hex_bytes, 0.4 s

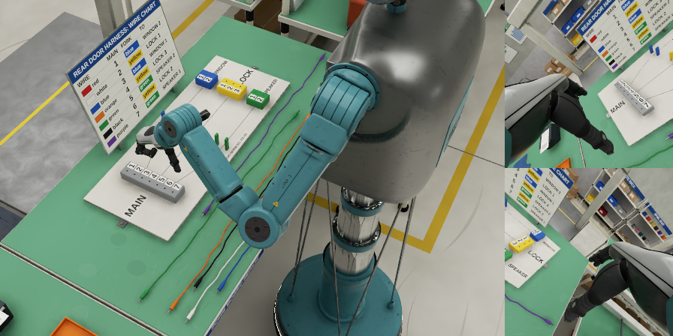R 168 1098 1674, 0 100 0, -87 0 49, 96, tips 15 -12 123, 21 106 124, 4 106 125. L -243 1151 994, 0 100 0, 87 0 -49, 72, tips 15 12 123, 16 -105 124, 6 -43 75. Base. Camera 1443, -1 77 64, 100 1 0

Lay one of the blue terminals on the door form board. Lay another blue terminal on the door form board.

8008008008008008003158008008007C380080080D54468B8008008008008008004138008008008008008008047FF7F4800800800
